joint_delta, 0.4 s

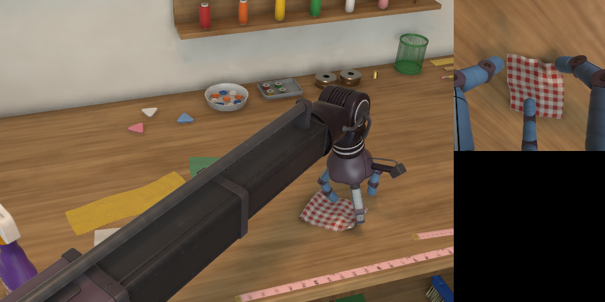R joints 11 188 186 -7 -77 -160, 899 -196 854, 20 -16 -97, -84 48 -26, 70, tips 0 -43 147, 37 21 146, -37 22 147. Torso joints 611. Camera 84 -362 1580, 69 39 -60, 49 -87 0

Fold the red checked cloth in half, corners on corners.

R506509509524457499476t500513500i489494500m511493500
